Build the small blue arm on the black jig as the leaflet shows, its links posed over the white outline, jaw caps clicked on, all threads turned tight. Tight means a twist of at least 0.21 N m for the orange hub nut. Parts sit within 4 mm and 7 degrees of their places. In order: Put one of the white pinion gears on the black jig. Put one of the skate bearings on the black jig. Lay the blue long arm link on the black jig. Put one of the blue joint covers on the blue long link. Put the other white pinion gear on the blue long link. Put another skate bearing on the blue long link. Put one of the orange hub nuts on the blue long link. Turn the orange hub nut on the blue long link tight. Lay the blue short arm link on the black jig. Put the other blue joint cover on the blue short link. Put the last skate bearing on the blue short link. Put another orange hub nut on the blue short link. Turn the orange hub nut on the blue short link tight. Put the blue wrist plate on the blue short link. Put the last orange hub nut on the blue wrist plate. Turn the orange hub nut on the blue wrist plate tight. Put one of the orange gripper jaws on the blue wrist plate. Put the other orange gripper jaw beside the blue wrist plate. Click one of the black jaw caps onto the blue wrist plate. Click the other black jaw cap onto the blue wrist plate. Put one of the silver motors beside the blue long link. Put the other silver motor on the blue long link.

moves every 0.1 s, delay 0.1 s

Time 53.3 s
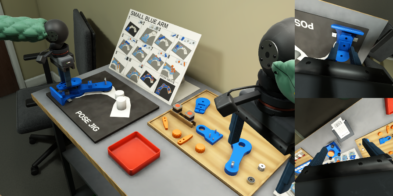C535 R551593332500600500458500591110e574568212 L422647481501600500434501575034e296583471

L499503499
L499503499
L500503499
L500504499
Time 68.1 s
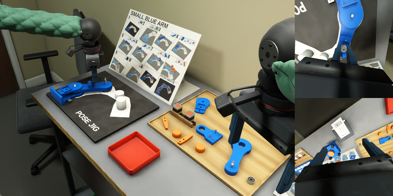C535 R551593332500600500458500591110e574568212 L449649491499600500479500598018e324578485

L500503499
L499504500
L499504500
L499503499
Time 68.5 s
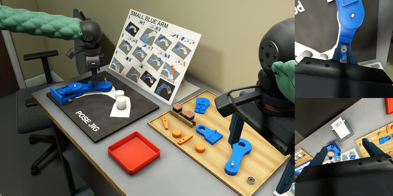C535 R551593332500600500458500591110e574568212 L449651491500600500479500598018e324577485

L500503499
L500503499
L499503499
L499503499
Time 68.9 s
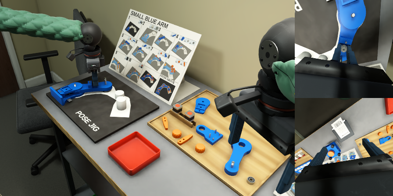C535 R551593332500600500458500591110e574568212 L449653491499600500479500598018e324578485

L500502499
hold
hold
L499500499500500500510
L499499499500500500508
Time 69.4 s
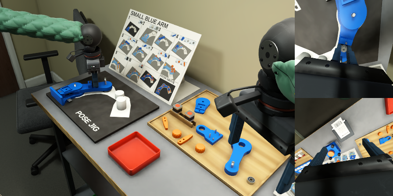C535 R551593332500600500458500591110e574568212 L449654491500600500479500598018e324578486

hold
hold
hold
L500495499
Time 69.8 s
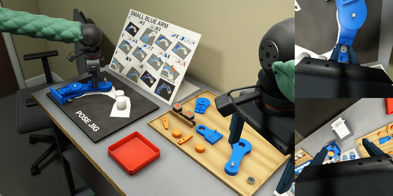C535 R551593332500600500458500591110e574568212 L449654491500600500479500598026e324578486

L500490499
L500481498
L502472497501501500510
L510472490501503500500
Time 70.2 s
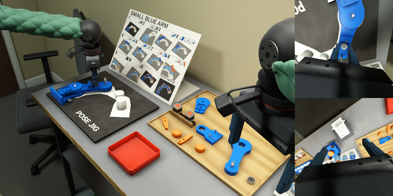C535 R551593332500600500458500591110e574568212 L449649491500600500480500598026e324577485

L520477481500504500500e524487507
L531488471499506500500e538486510
L541494463500508500500
L546498458500510500500
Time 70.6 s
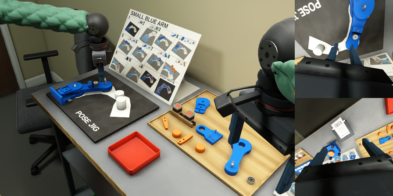C535 R551593332500600500458500591110e574568212 L460641481500600500487500599036e332573487

L546498457500510500500e559492511
L546499457500509500500e560491509
L547498456500510499500e563493506
L547499456500510499500e566494502
